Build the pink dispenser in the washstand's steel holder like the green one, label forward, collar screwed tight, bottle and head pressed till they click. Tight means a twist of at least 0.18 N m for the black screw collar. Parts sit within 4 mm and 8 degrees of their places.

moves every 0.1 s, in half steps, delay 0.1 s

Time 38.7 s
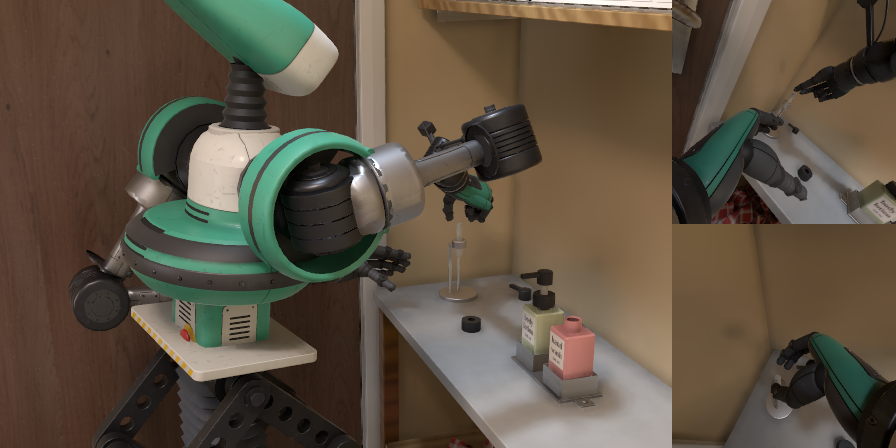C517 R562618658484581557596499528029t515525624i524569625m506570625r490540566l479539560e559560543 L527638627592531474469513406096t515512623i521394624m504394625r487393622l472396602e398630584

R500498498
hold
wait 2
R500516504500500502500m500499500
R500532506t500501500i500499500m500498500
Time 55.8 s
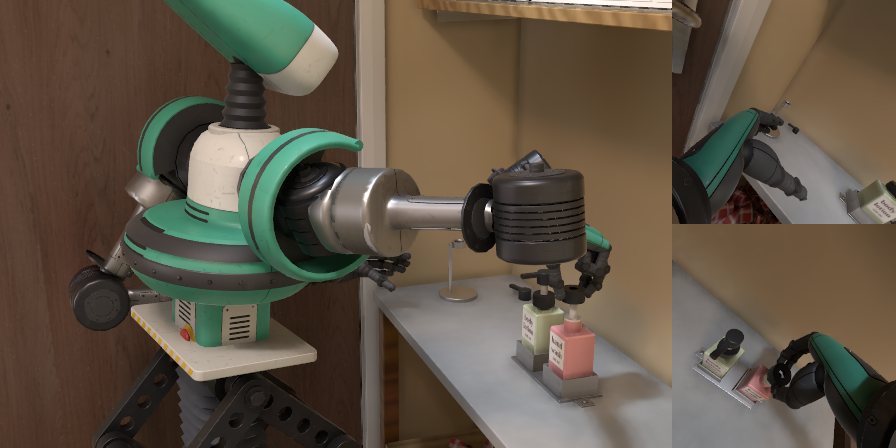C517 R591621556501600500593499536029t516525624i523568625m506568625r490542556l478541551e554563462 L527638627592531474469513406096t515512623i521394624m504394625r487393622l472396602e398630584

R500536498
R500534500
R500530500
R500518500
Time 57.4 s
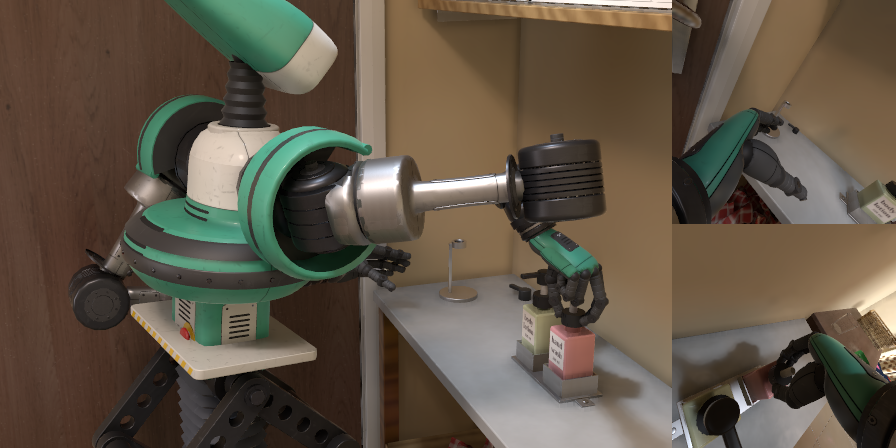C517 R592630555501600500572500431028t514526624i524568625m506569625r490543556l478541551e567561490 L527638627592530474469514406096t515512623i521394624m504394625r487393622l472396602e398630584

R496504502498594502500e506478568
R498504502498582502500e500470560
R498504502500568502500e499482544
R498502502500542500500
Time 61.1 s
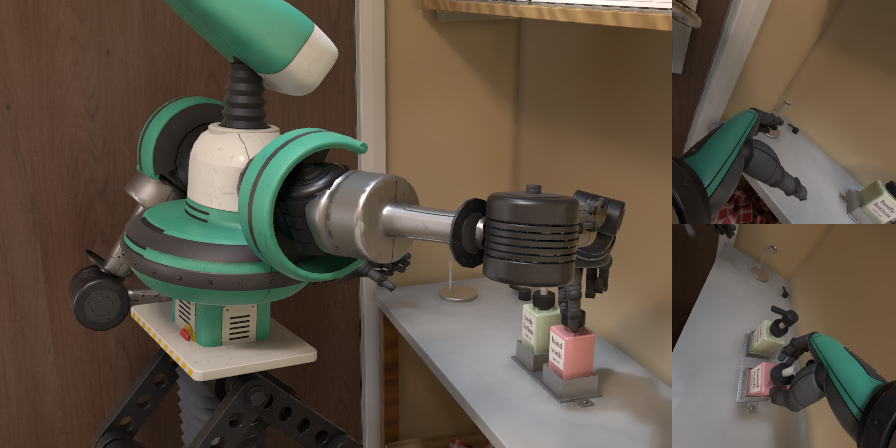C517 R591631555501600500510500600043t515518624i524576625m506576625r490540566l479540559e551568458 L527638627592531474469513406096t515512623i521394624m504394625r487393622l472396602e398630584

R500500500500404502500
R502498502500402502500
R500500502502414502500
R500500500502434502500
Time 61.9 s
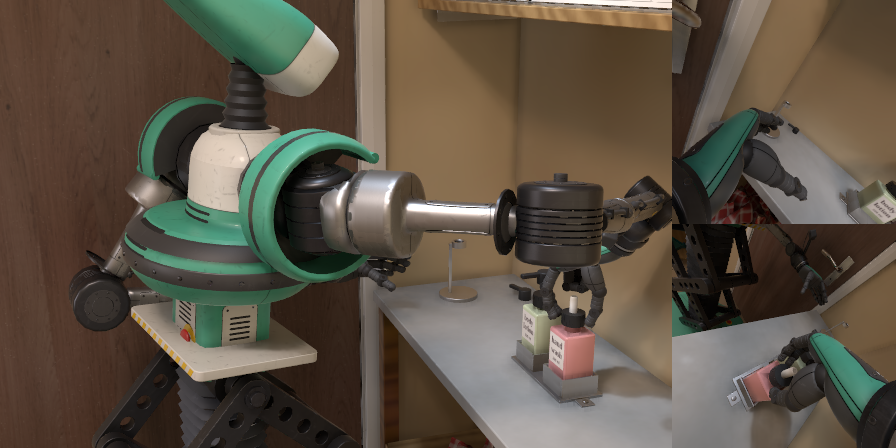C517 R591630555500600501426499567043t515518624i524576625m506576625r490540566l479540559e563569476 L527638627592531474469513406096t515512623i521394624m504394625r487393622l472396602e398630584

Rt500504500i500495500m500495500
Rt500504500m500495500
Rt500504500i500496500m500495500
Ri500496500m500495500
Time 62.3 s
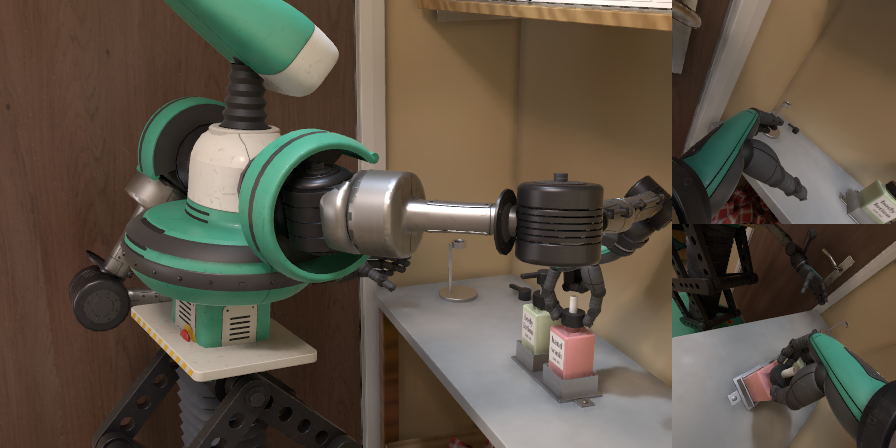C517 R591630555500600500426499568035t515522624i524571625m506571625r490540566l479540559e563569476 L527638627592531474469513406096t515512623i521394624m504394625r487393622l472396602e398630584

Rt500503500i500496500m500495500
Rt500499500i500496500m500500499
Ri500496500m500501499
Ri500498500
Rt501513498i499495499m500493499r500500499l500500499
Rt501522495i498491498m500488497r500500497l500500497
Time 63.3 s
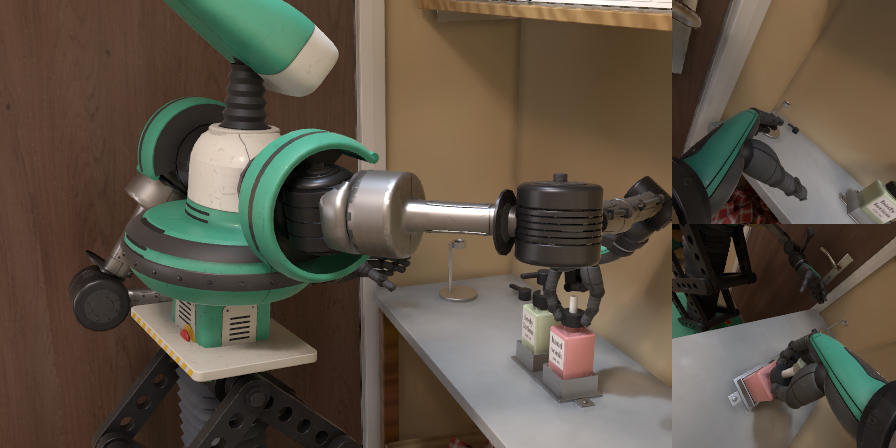C517 R591631555499600500429499571027t515525624i524566625m506568625r490540562l479540556e563569476 L527638627592531474469513406096t515512623i521394624m504394625r487393622l472396602e398630584

R500500500500580500500m500489496r500500497l500500498
R500500500500594500500t501521494m500488496l500500498
R500500500500596500500t502524492i499488496m500486495r500501497l500500498
R500500500502592498500t502529490i498486495m500484494l500501498
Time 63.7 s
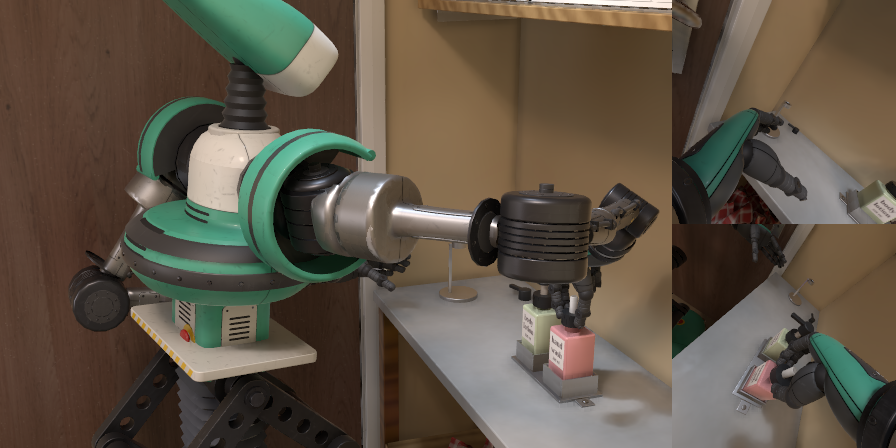C517 R591631555499600500483500599027t515525624i524566625m506569625r490540559l479540553e556569464 L527638627592531474469513406096t515512623i521394624m504394625r487393622l472396602e398630584

R502500500502586498500e470498464
R502500498500584500500r500501499l500501499
R500500498498584500500i498487496l500501499
R502500498500584500500
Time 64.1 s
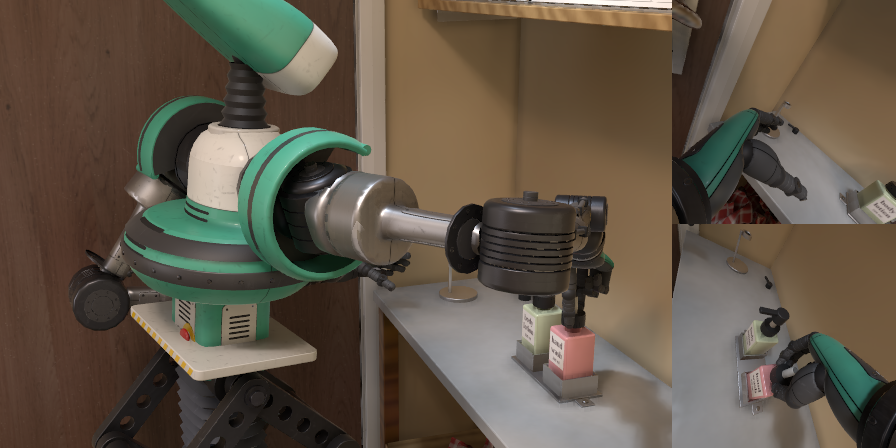C517 R591631556499600501545500589026t515526624i524566625m506569625r490541557l478541552e550569456 L527638627592531474469513406096t515512623i521394624m504394625r487393622l472396602e398630584

R502500498500586498500t503527490m499483493r499501499
R502500498498592500500
R502500500498600500500
R502500498498602500500
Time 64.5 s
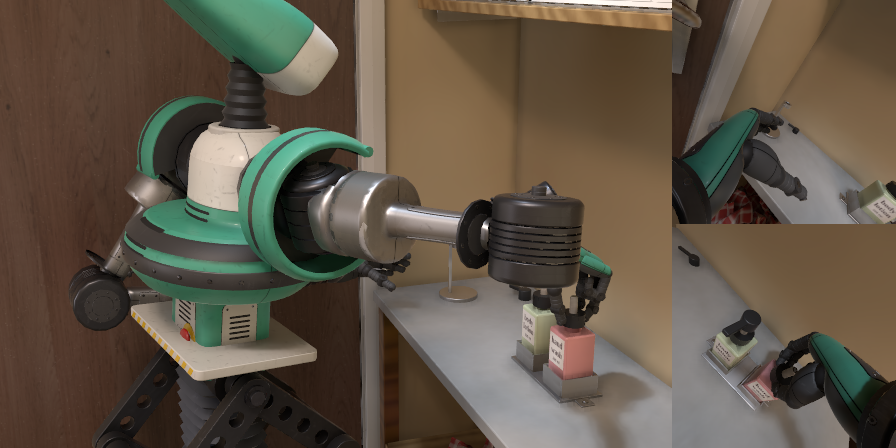C517 R591631556500600501590500543026t516526624i524566625m506569625r490542556l478542551e553569460 L527638627592531474469513406096t515512623i521394624m504394625r487393622l472396602e398630584

R500500498498602500500
R500500498498604500500e548484595
R500500498498604500500e542482601
R498500498498602500500
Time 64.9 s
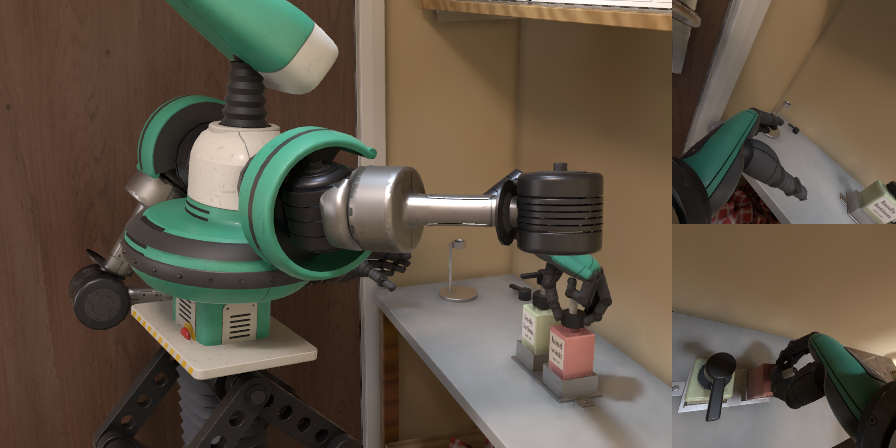C517 R592631556501600501595500468026t516526624i524566625m505569625r490542556l478542551e563567477 L527638627592531474469513406096t515512623i521394624m504394625r487393622l472396602e398630584

R498500498498602502500e523498584
R498502498500602502500e513472583
R496500496500600502500e505454578
R496500498500588502500e500458564
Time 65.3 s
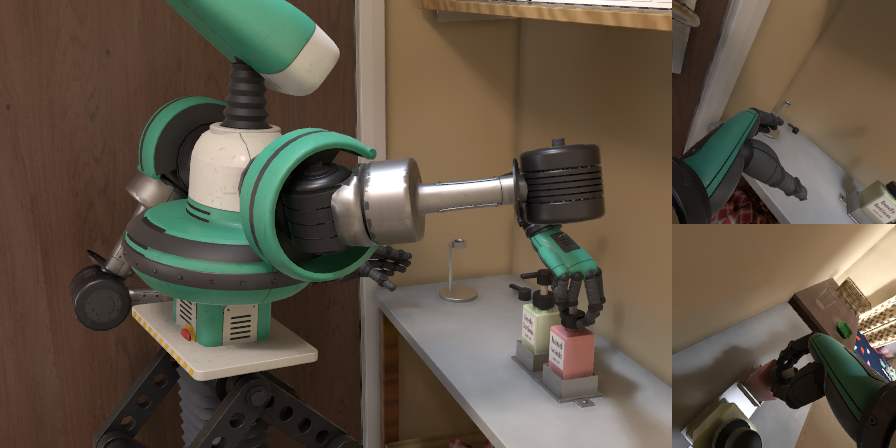C517 R592631556501600500546499411026t517526624i524566625m505569625r490542556l478542551e568563496 L527638627592531474469513406096t515512623i521394624m504394625r487393622l472396602e398630584

R496500498500572502500t499527491e497476540
R496500498500544502500
hold
R494500500
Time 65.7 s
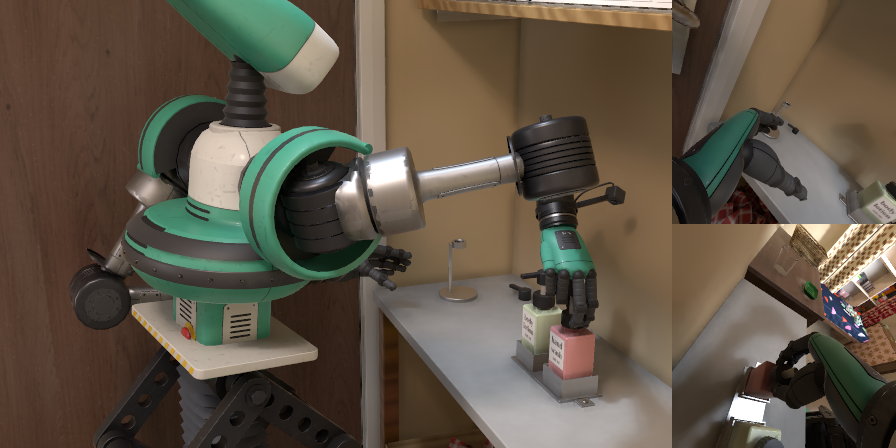C517 R593631555500600499504499400026t516526624i524565625m505568625r490542556l478542551e568558506 L527638627592531474469513406096t515512623i521394624m504394625r487393622l472396602e398630584

hold
Rt499523493i498489497m500487495
Rt499509498i499496499m500495498
Rt500499500i500501500m500501500
Rt500499500i500501500
Rt500499500i500501500m500502500
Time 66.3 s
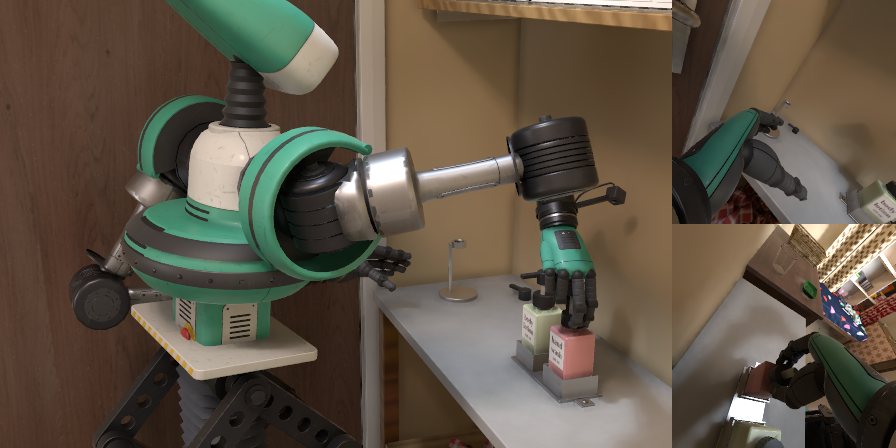C517 R592631555500600499504499400030t517523624i525567625m506569625r490542556l478542551e568558506 L527638627592531474469513406096t515512623i521394624m504394625r487393622l472396602e398630584

Rt499499500i500502500m500502500
Rt499495500i500505500m500505500r500500501l500500501
Rt498493500i499508500m500505500r500500503l501498503
Rt499495500i499507500r500499503l501497504
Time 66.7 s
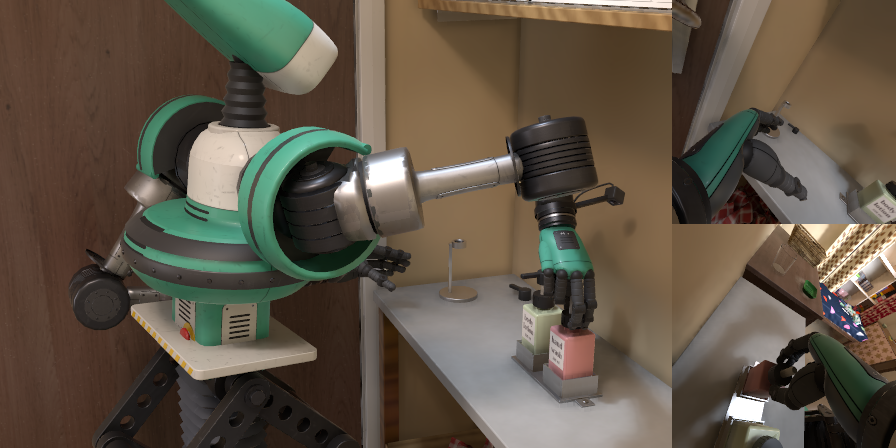C517 R592631555500600499504499400037t517520624i525571625m506573625r490542557l478542552e568558506 L527638627592531474469513406096t515512623i521394624m504394625r487393622l472396602e398630584

Rt499499500i499503500r500498506l501497504
R500500500500498500500m501501500r500499505l500499505
R500500500500476500500r500499505
R500498500502448500500r500500502l500501503
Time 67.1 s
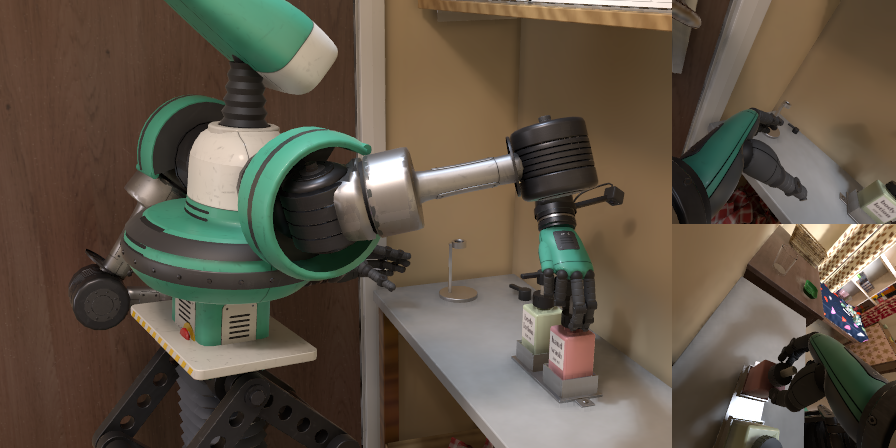C517 R592631555500600499507499400044t515517624i524576625m506576625r490541563l479538557e568558506 L527638627592531474469513406096t515512623i521394624m504394625r487393622l472396602e398630584

R500498500502422498500r500500502
R500498500500406498500e491480451
R498500500500400500500
R498500500500400500500e484490431
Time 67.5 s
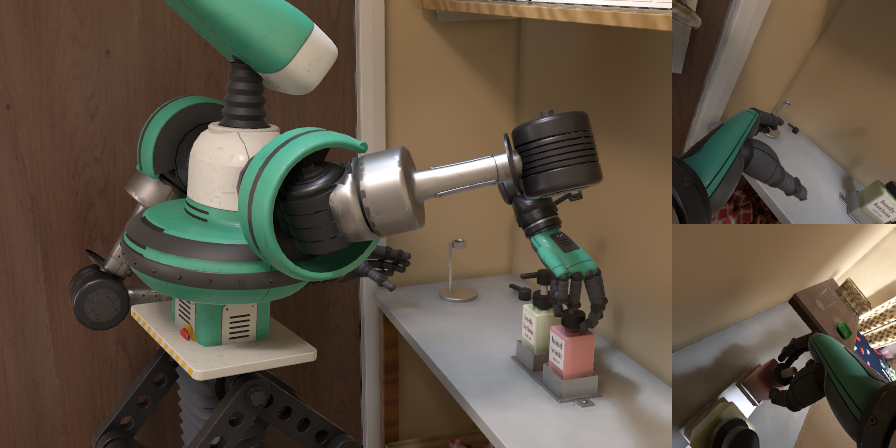C517 R592631555500600500563500422044t515518624i524576625m507576625r490540566l478539559e567555498 L527638627592531474469513406096t515512623i521394624m504394625r487393622l472396602e398630584

R498498500500398500500e480508411
R498498500500398498500
R498500498502400498500e465544392
R498498498502400500500
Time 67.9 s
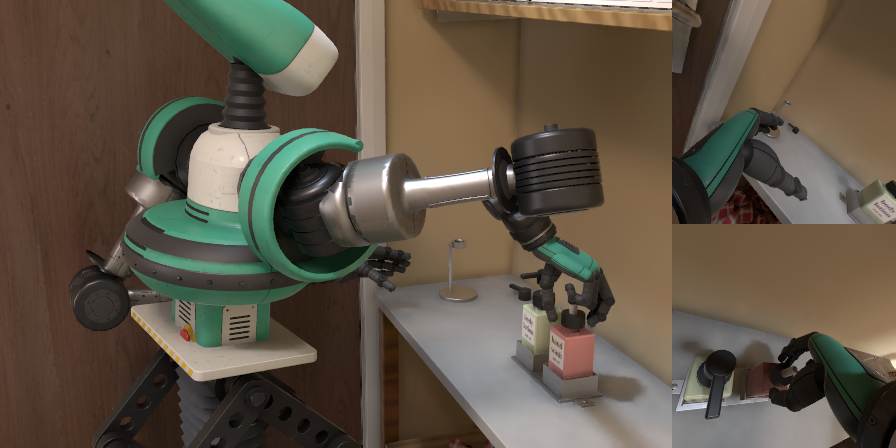C517 R591631556501600500599499487044t515518624i524576625m507576625r490540566l478539560e563556480 L527638627592531474469513406096t515512623i521394624m504394625r487393622l472396602e398630584

R498500498500398500500
R500500498502398500500e447542420
R500500496502406500500
R502500496502416500500
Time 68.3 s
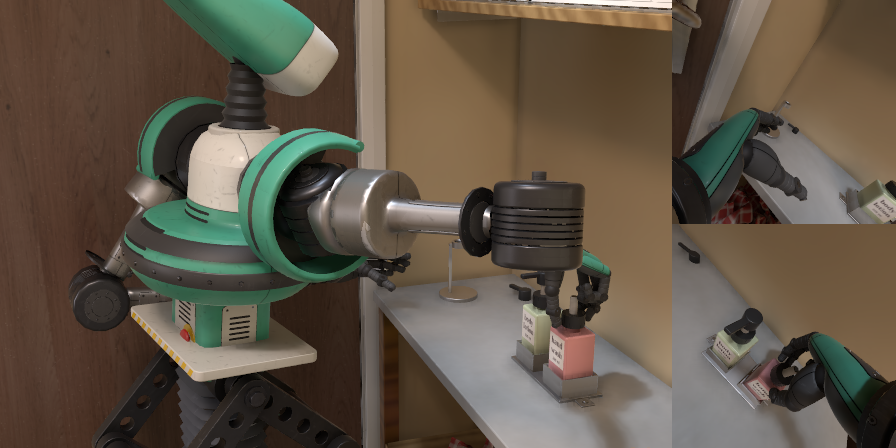C517 R591631555500600500581500559044t515518624i524576625m507576625r490540566l478539560e553565461 L527638627592531474469513406096t515512623i521394624m504394625r487393622l472396602e398630584

R504498498502420500500
R504500498502422502500
R502500498502422502500
R502500498502420502500
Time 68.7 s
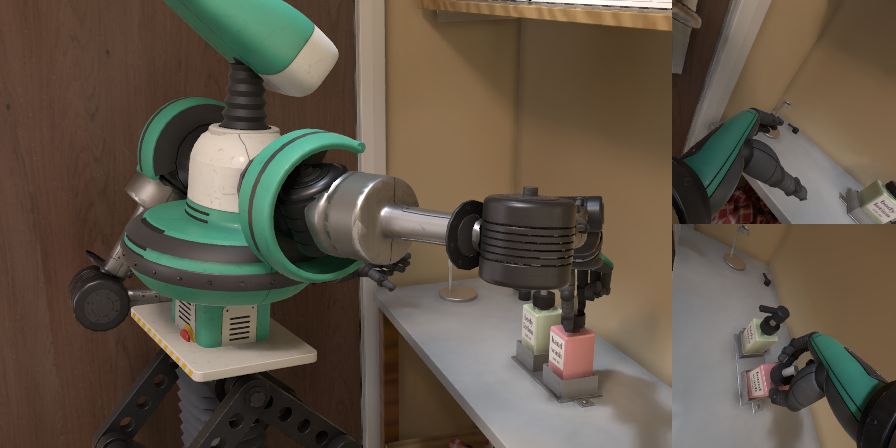C517 R591631555501600500533500594044t515518624i524576625m507576625r490540566l478539560e550568456 L527638627592531474469513406096t515512623i521394624m504394625r487393622l472396602e398630584

R502498498502416502500
R502498500500408502500
R502500502500402502500
R502500502502408502500
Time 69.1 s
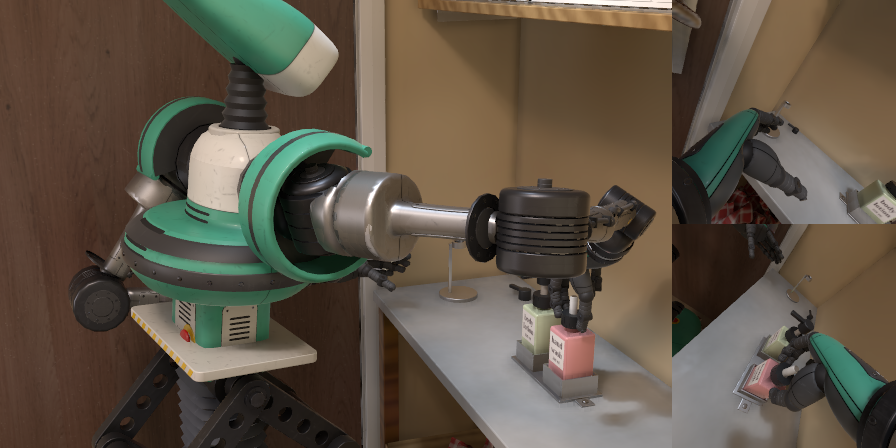C517 R591631554501600500469500595044t515518624i524576625m507576625r490540566l478539560e555568463 L527638626592531474469513406096t515512623i521394624m504394625r487393622l472396602e398630584

R500500502502420502500
R500498500500444502500
R500498500498474502500
hold
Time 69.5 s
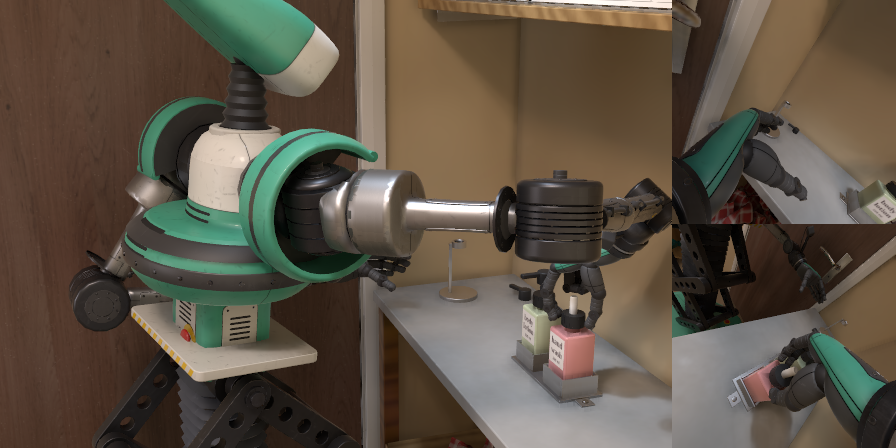C517 R591631555500600501427499568044t515518624i524576625m507576625r490540566l478539560e563568475 L527638627592531474469513406096t515512623i521394624m504394625r487393622l472396602e398630584

hold
Rt500505500i500495500m500495500
hold
Rt500505500i500495500m500495500
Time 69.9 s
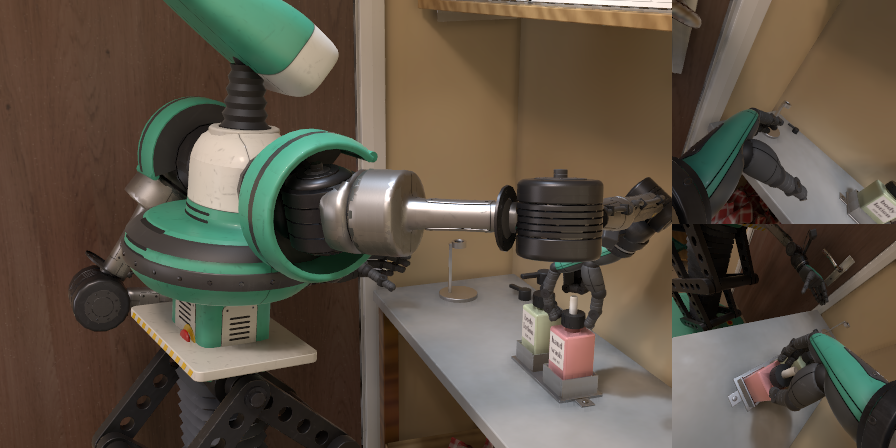C517 R591631555499600500426499567039t515520624i524573625m507574625r490540566l478539560e563568477 L527638627592531474469513406096t515512623i521394624m504394625r487393622l472396602e398630584

Rt500504500i500495500m500495500
Rt500504500i500495500m500495500
Rt499499500i500495500m499500500
Ri500495500m500501500
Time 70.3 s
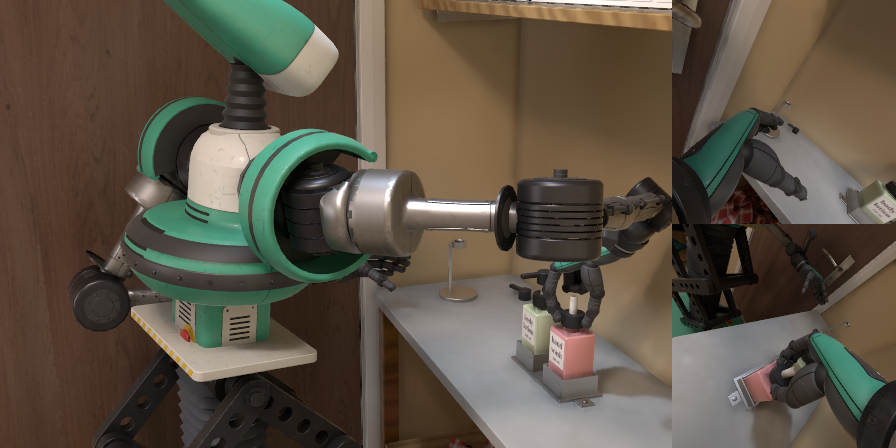C517 R591631555499600500426499567031t515523625i524567626m506569626r490540566l478539560e563568477 L527638627592531474469513406096t515512623i521394624m504394625r487393622l472396602e398630584

Rt500512498i499495499m500494498r500500499l501500499
Rt502522494i499491497m500489496r500500497l501500497
Rt501515497i499494498m500492498
R500500500500514500500t501517495i499492497m499491497r500500497l501500497
R498500500500542500500t501520495i498490497m499490497r500500497l501500498
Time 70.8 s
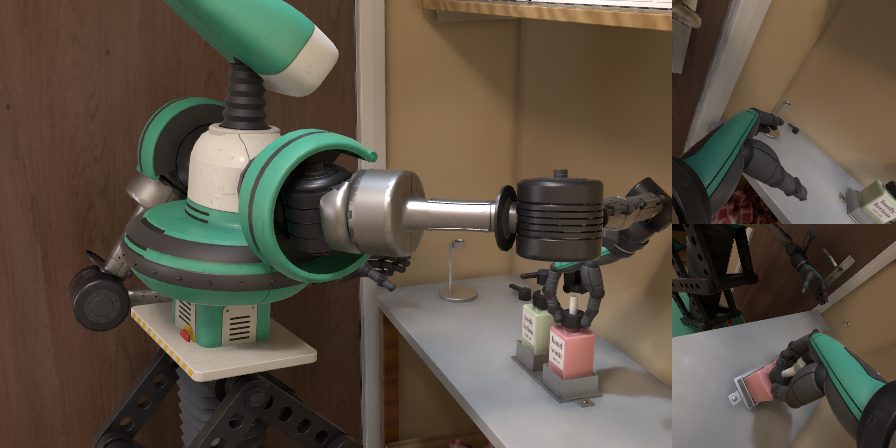C517 R591631555499600500426499567028t515525624i524566625m507569625r490540563l479539557e563568477 L527638627592531474469513406096t515512623i521394624m504394625r487393622l472396602e398630584

R498500500500568498500t502521494i498489497m499489496l500500498e471496446
R500500500500588498500r500500497l500500498
R500500500500596500500t502524492i499488496m500488495l500500498
R500500498502594500500t503527491i498486496m500486495r500501497l500501498
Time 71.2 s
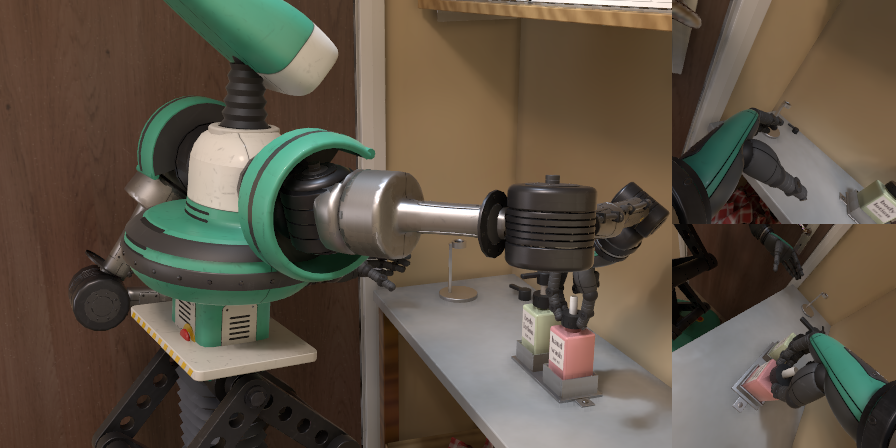C517 R591631555500600500464500593027t515525624i523566625m506569625r490540560l479540555e557568466 L527638627592530474469513406096t515512623i521394624m504394625r487393622l472396602e398630584

R500500498502588500500t503529489i498485495m500484494l500501498
R500500500500584500500t503529490m499484494r500501498
R500500500500580500500r500501499l500501499
R500500500500580498500r500501499l500501499
